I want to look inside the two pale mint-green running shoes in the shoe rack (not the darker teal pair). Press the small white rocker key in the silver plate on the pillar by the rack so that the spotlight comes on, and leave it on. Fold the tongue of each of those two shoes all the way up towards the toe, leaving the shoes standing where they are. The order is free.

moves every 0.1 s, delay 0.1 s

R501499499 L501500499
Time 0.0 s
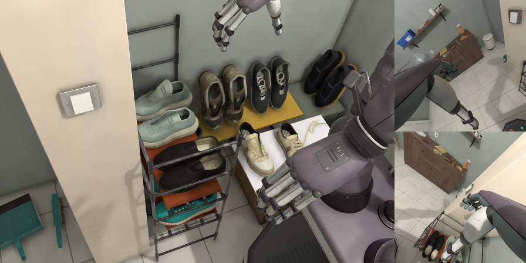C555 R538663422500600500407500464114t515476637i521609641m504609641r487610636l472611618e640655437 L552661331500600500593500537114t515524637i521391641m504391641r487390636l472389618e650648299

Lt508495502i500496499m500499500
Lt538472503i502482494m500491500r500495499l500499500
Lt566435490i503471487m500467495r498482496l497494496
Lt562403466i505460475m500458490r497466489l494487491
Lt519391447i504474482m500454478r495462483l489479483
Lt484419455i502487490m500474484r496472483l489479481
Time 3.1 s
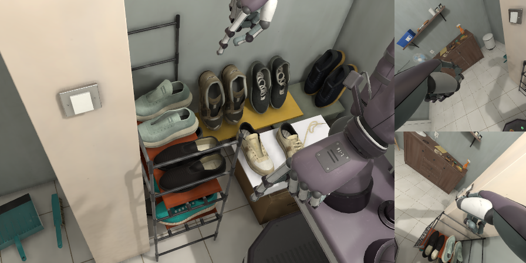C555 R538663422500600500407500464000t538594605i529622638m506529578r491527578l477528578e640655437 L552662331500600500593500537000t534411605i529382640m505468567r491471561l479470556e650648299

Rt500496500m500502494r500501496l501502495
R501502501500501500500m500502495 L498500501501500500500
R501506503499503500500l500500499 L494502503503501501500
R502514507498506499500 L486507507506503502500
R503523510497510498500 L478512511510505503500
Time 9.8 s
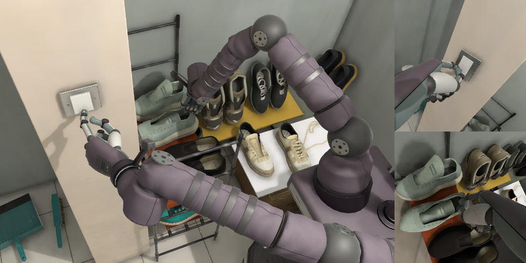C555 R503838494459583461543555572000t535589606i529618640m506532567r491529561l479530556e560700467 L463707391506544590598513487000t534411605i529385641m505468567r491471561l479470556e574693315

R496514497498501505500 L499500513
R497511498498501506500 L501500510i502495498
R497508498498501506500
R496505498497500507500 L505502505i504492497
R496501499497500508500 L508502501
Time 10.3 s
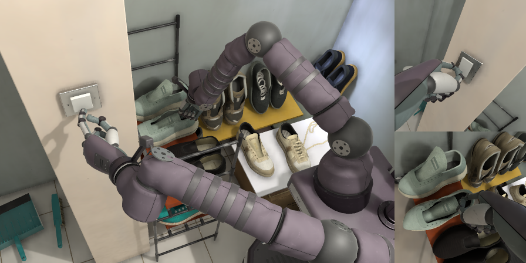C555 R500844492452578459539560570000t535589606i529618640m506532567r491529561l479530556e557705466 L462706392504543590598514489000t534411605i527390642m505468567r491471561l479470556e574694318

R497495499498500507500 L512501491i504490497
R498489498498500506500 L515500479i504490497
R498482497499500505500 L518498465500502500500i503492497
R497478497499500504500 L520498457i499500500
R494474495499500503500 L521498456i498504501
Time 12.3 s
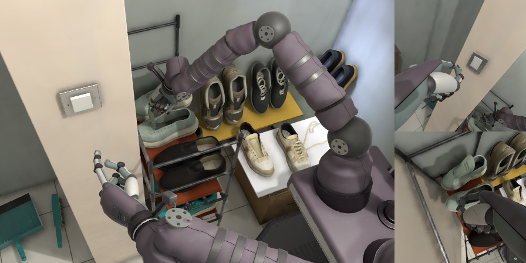C555 R473817481442569456530568567000t535589606i529618640m506532567r491529561l479530556e562696465 L475707364507544590598513486000t534411605i530382640m505468567r491471561l479470556e586683290

hold
hold
hold
L502498499
Ri500499500 L503498499
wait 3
R505498502
R512497505
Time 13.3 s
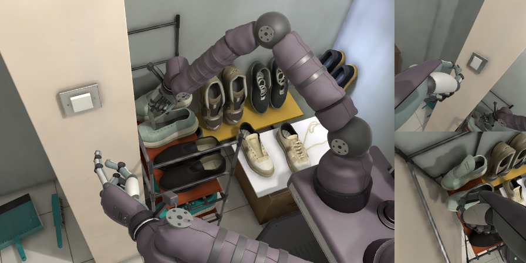C555 R472817481442569456530568567000t535589606i529618640m506532567r491529561l479530556e562696465 L475707364507544590598513486000t534411605i530382640m505468567r491471561l479470556e586683289

R524495511
R533494518501500500500
R537497529503499500500
R535500538505497501500
R532504546507496501500e517503516
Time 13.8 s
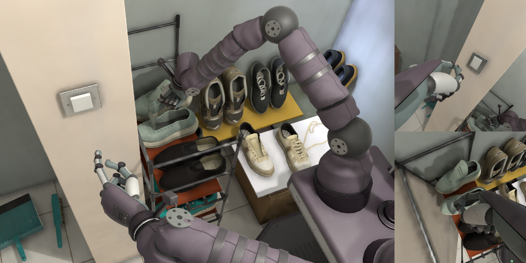C555 R483815487442569457530567568000t535589606i529617640m506532567r491529561l479530556e567691466 L475706364507544590598513486000t534411605i530382640m505468567r491471561l479470556e586683289

R529506549508495501500e515507517
R528507551508495501500
R527507551508495501500
R526508551508495501500
R524510549508496501500
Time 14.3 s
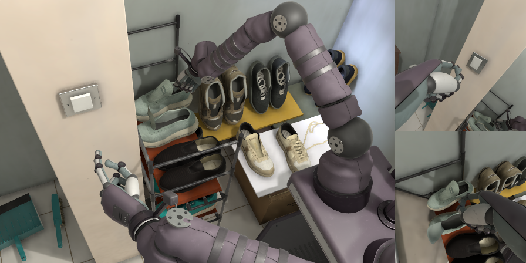C555 R496819509445574461524559577000t535589606i529617640m506532567r491529561l479530556e574694473 L475707364507544590598513486000t534411605i530382640m505468567r491471561l479470556e586683290

R515518542506497500500
R505524533504498500500
R498524521
R496518513
R497509505
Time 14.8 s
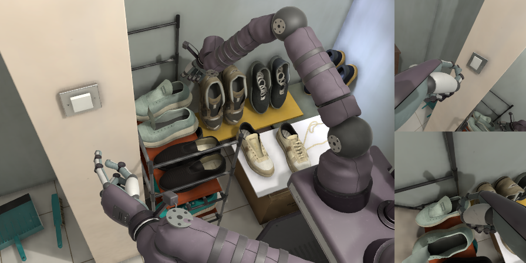C555 R502828527447577464520553583000t535589606i529617640m506532567r491529561l479530556e576704481 L475707364507544590598513486000t534411605i530382640m505468567r491471561l479470556e586683289

hold
hold
R501498500
hold
R501499500
R499502499
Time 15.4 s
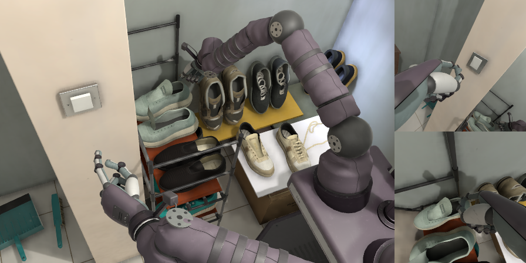C555 R501830528447577464520552583000t535589606i529617640m506532567r491529561l479530556e576707481 L475707364507544590598513486000t534411605i530382640m505468567r491471561l479470556e586683289

R497506498500500501500
R494511496
R491516495500501502500
R490519493
R490519494499501502500
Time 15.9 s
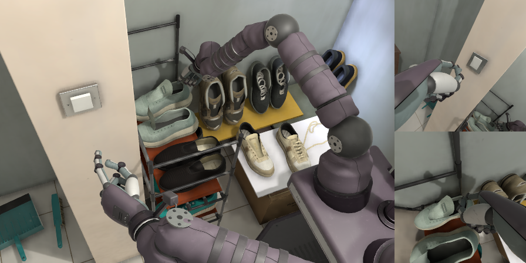C555 R499835527445576464520553583000t535589606i529617640m506532567r491529561l479530556e573711481 L475707364507544590598513486000t534411605i530382640m505468567r491471561l479470556e586683289

R490515495499500502500
R491513495499500503500
R491508495499500503500
R491503495499500503500
R491495495499500503500
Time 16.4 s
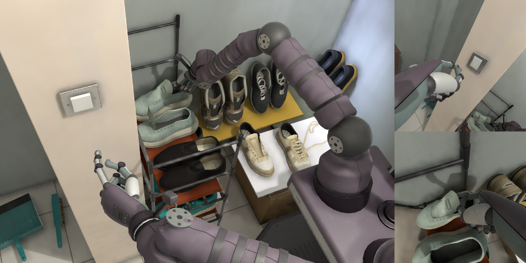C555 R494842525443573463518555582000t535589606i529617640m506532567r491529561l479530556e569718480 L475707364507544590598513486000t534411605i530382640m505468567r491471561l479470556e586683289

R492488496499500503500e504496501
R490480495499500503500e507491502
R488475494e506488501
R484472492499500503500i500501500e504487499
R479471489499500503500e501488497
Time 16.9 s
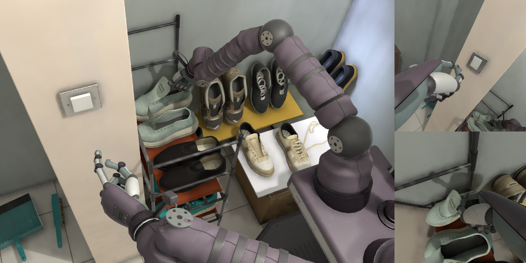C555 R489836523440571463516557581000t535589606i529617640m506532567r491529561l479530556e570715481 L475706364507544590598513486000t534411605i530382640m505468567r491471561l479470556e586683289

R476473488499500503500
R472473486499500503500i500499500
R471478486
R471483486
R474488487
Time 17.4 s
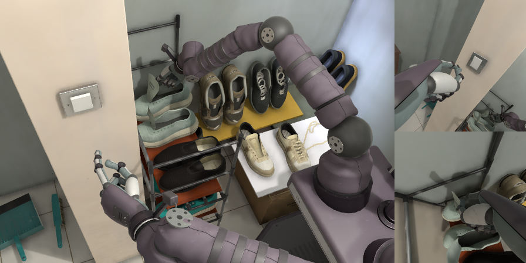C555 R476824518437568462514558580000t535589606i529618640m506532567r491529561l479530556e569711478 L475707364507544590598513486000t534411605i530382640m505468567r491471561l479470556e586683289

R478491488
R483495491
R486497493
R489498495
R492498495
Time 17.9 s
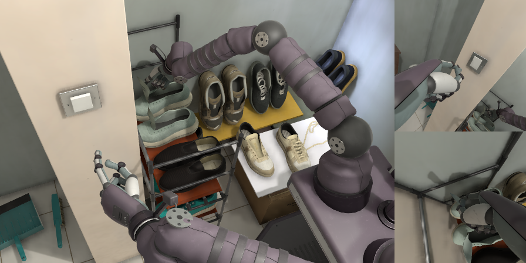C555 R467821514437568462514558580000t535589606i529618640m506532567r491529561l479530556e564712475 L475707364507544590598513486000t534411605i530382640m505468567r491471561l479470556e586683289

R496498497
hold
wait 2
R506497502
R513496505e510497507
R525494510
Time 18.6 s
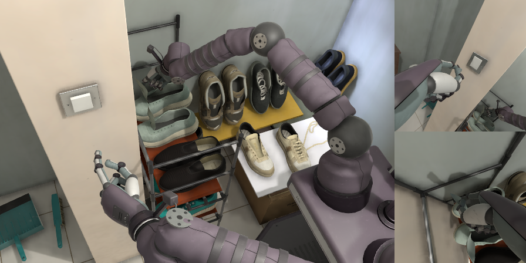C555 R465821513437567462514558580000t535589606i529618640m506532567r491529561l479530556e563713475 L475707364507544590598513486000t534411605i530382640m505468567r491471561l479470556e586683289

R536491513
R545486512
R551482509
R555479506500499499500
R556477504
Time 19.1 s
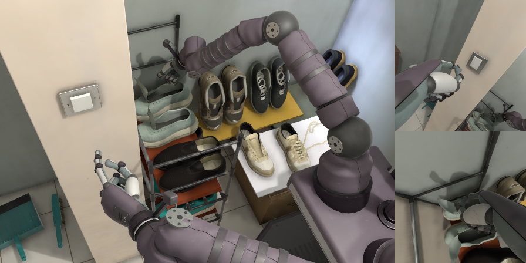C555 R479818517437567462514558580000t535589606i529618640m506532567r491529561l479530556e572703477 L475707364507544590598513486000t534411605i530382640m505468567r491471561l479470556e586683289

R557476503
R556476502500500499500
R553478502500500498500
R547480502e538478502
R536485501500499499500
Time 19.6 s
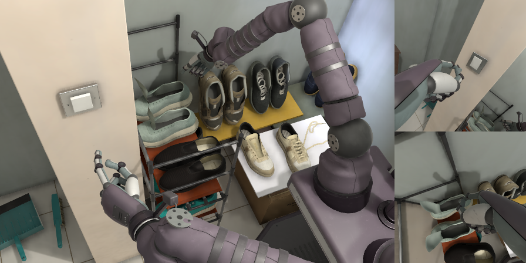C555 R506807519438569462515558580000t535589606i529618640m506532567r491529561l479530556e587687476 L475707364507544590598513486000t534411605i530382640m505468567r491471561l479470556e586683290

R525489501
R512494499
hold
hold
hold
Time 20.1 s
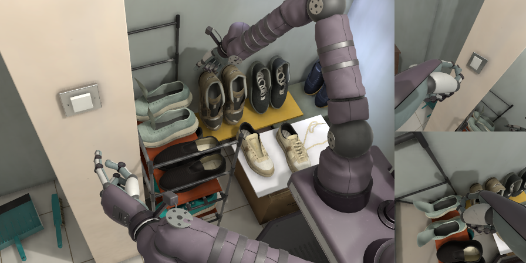C555 R516803519439569462515557581000t535589606i529618640m506532567r491529561l479530556e596682476 L475707364507544590598513486000t534411605i530382640m505468567r491471561l479470556e586683289

hold
hold
hold
hold
hold
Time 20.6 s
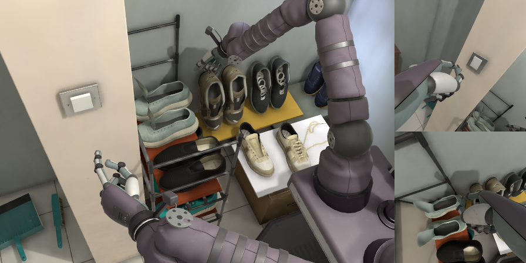C555 R516803519439569462515557580000t535589606i529618640m506532567r491529561l479530556e596682476 L475707364507544590598513486000t534411605i530382640m505468567r491471561l479470556e586683289

hold
hold
hold
hold
hold
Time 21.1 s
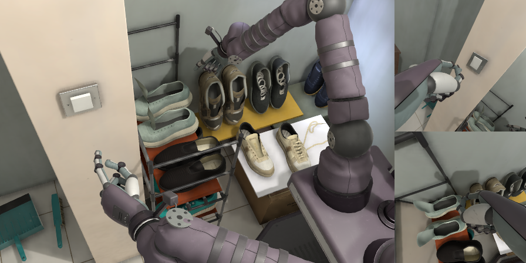C555 R516803519439569462515557580000t535589606i529618640m506532567r491529561l479530556e596682476 L475707364507544590598513486000t534411605i530382640m505468567r491471561l479470556e586683289

done
